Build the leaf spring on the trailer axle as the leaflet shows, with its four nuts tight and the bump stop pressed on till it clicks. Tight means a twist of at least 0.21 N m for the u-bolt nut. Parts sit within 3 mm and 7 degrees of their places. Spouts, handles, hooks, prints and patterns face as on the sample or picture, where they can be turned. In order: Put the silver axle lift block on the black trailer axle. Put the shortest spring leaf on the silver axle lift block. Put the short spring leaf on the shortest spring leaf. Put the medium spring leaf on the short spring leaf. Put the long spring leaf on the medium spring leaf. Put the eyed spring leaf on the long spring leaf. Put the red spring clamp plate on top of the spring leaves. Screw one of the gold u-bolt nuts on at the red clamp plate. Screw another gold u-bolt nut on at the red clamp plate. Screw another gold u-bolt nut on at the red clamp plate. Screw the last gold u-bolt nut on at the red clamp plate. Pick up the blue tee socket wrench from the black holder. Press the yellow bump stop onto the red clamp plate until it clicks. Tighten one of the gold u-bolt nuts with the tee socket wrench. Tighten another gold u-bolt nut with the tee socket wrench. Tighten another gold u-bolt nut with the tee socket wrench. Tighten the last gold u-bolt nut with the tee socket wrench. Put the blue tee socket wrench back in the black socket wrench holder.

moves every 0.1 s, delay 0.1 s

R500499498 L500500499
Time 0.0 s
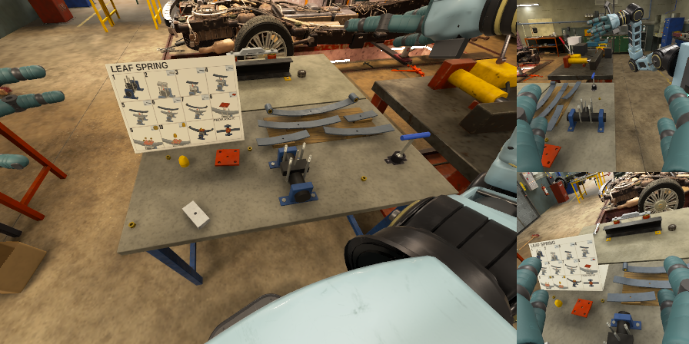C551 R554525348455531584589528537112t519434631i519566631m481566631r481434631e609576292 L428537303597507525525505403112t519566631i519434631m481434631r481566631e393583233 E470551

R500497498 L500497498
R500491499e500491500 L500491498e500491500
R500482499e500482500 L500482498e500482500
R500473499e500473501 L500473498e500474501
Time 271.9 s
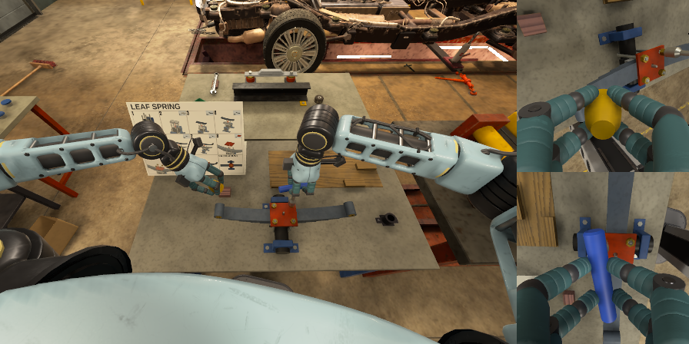C557 R530622316499600500514500401011t519483631i519510630m481516631r481489629e598563280 L470628318547588496586453480007t518511630i519489629m481489630r481511629e384558279 E512557

Li504536474m504536474r504465475
R501499498 Li504536473m504536473r504465475
Li504536473m504536473r504465475
Li504536474m504536474r504465475
Li504536474m504536474r504465475
Li504536474m504536474r504465475
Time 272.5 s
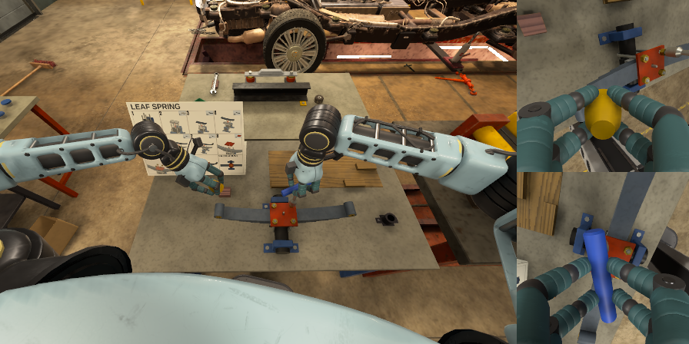C557 R531622316500600500530500405011t519483631i519510630m481516631r481489629e599563280 L470628318547588496586453480007t518511630i519489629m481489630r481511629e384558279 E512557

R501499499 Li504536473m504536473r504465475
Rt500529484i501466476m501457467r501533479 Li504536473m504536473r504465475
Li504536474m504536474r504465475
R501499499500499500500 Li504536474m504536474r504465475
Li504536474m504536474r504465475
Li504536474m504536474r504465475
Li504536474m504536474r504465475
R500500498501503500500 Li504536474m504536474r504465475
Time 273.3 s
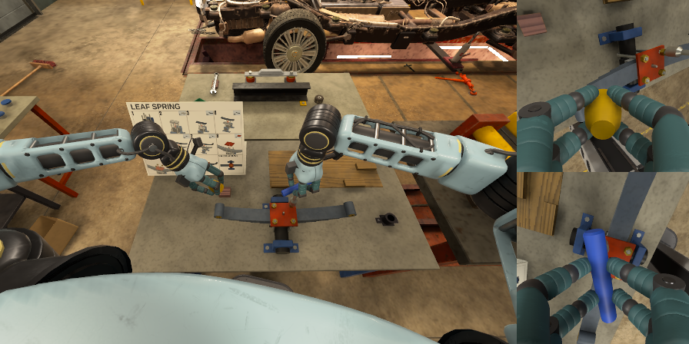C557 R531622316500600500531500405011t518483631i519510630m481516631r481489629e599563280 L470628318547588496586453480007t518511630i519489629m481489630r481511629e384558279 E512557

R499501497501509500500 Li504536474m504536474r504465475
R499501496500511500500i501465476m501457467r501533479 Li504536474m504536474r504465475
R499500497500509500500i501466477m501457467r501533479 Li504536474m504536474r504465475
R500501498i501466477m501457467r501533479 Li504536474m504536474r504465475
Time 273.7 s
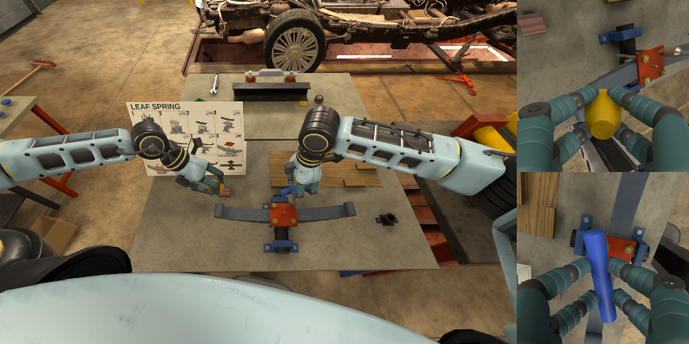C557 R531623315500600500522500402011t518483631i519510630m481516631r481489629e599563280 L470628318547588496586453480007t518511630i519489629m481489630r481511629e384558279 E512557

R501505499i501466477m501457467r501533479 Li504536474m504536474r504465475
R501507499500511500500i501466477m501457467r501532479 Li504536474m504536474r504465475
R501505499500532500500i501466477m501457467r501532479 Li504536474m504536474r504465475
R501502498500553500500i501466477m501457467r501532479e500505499 Li504536474m504536474r504465475
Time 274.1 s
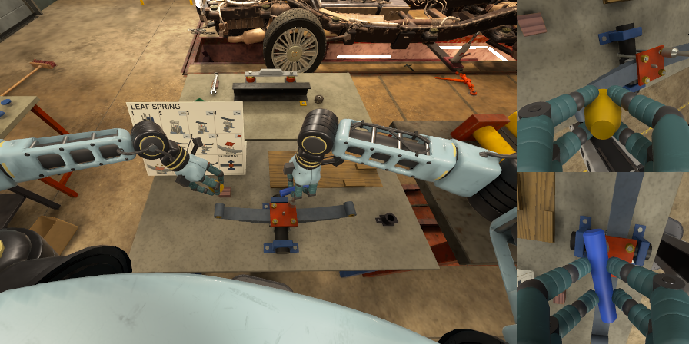C557 R530625315500600500513500401011t518483631i519510630m481516631r481489629e598564280 L470628318547588496586453480007t518511630i519489629m481489630r481511629e384558279 E512557

R501500498501566500500i501466477m501457466r501532479 Li504536474m504536474r504465475
R501499499501571500500i501466477m501457466r501532479 Li504536474m504536474r504465475
R501499499501572500500i501466477m501457466r501532479 Li504536474m504536474r504465475
R501499499500573500500i501466477m501457466r501533479 Li504536474m504536474r504465475
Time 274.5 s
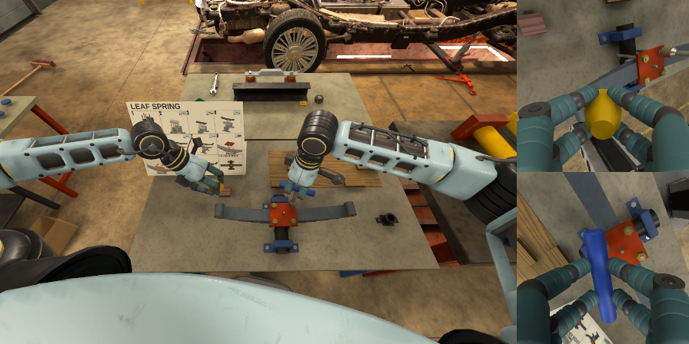C557 R530625316500600501442500418011t518483631i519510630m481516631r481489629e598566279 L471628318547588496586453480007t518511630i519489629m481489630r481511629e384558279 E512557

R501499499500573500500i501466477m501457466r501533479e498507499 Li504536474m504536474r504465475
R501499499500573500500i501466477m501457466r501532479 Li504536474m504536474r504465475
R501499499500572500500i501466477m501457466r502532479 Li504536474m504536474r504465475
R501499499500572500500i502466477m501457466r502532479 Li504536474m504536474r504465475
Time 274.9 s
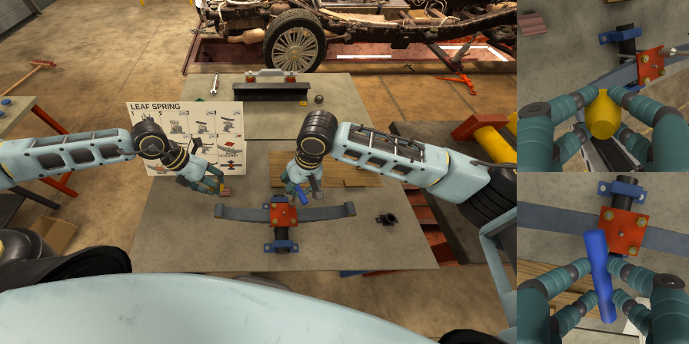C557 R530625316500600501401500489011t518483631i519510630m481516631r481489629e598569279 L470628318547588496586453480007t518511630i519489629m481489630r481511629e384558279 E512557

R500499499501572500500i502466477m501457466r502533479 Li504536474m504536474r504465475
R500499499501573500500i502466477m501457466r502533479e498509498 Li504536474m504536474r504465475
R500499499501573501500t500529484i502466477m501457466r502533479 Li504536474m504536474r504465475
R501499499500573501500i502466477m501457466r502532479 Li504536474m504536474r504465475
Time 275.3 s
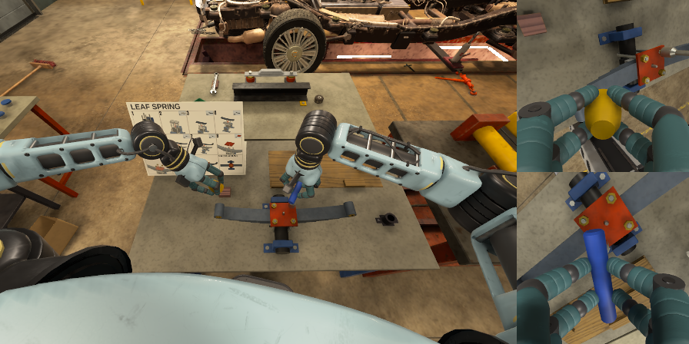C557 R530625316501600501426500567011t518483631i519510630m481516631r481489629e597573278 L470628318547588496586453480007t518511630i519489629m481489630r481511629e384558279 E512557

R501499499500572501500i502466477m501457466r502532479 Li504536474m504536474r504465475
R501499499500572501500i502466477m501457466r502532479e497510497 Li504536474m504536474r504465475
R502499499501573500500i502466477m501457466r502532479 Li504536474m504536474r504465475
R501499499501573500500i502466477m501457466r502532479 Li503536474m504536474r504465475
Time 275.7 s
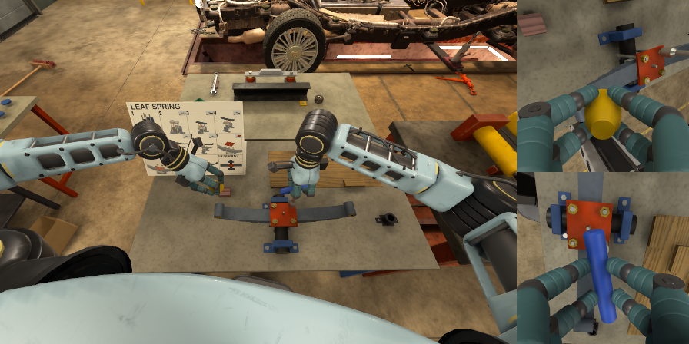C557 R531625316501600500501500600011t518483631i519510630m481516631r481489629e596577277 L470628318547588496586453480007t518511630i519489629m481489630r481511629e384558279 E512557

R501499499501573500500i502466477m501457466r502532479 Li503536474m504536474r504465475
R501499498501572501500i502466477m501457466r502532479 Li503536474m504536474r504465475
R502499498501572501500i502466477m501457466r502532479e497513495 Li503536474m504536474r504465475
R502499498501572501500i502466477m501457465r502532479 Li503536473m504536474r504465475
